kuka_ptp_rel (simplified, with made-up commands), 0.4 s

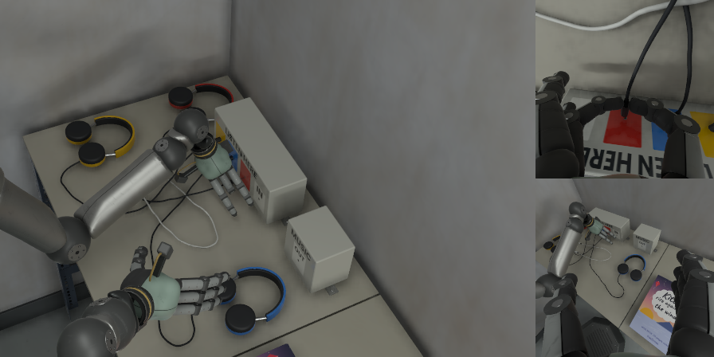R joints 86 45 -55 137 -67 -10 -145, 467 18 1259, 44 72 -54, 84 -54 -2, 126, tips 0 -75 145, 23 74 147, 0 74 147, -23 74 147. L joints 24 5 33 91 9 -94 -112, 596 503 899, 37 5 -93, -33 94 -8, 5, tips 0 14 130, 23 -77 145, 0 -9 132, -23 -77 146. Torso joints 792. Base. Camera 458 -733 2374, 12 64 -76, 99 -11 6

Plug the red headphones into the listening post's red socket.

L: PTP_REL {A1 1.10, A2 0.55, A3 -0.19, A4 -2.07, A5 -0.15, A6 0.85, A7 0.25}
L: GRIP(0.0)
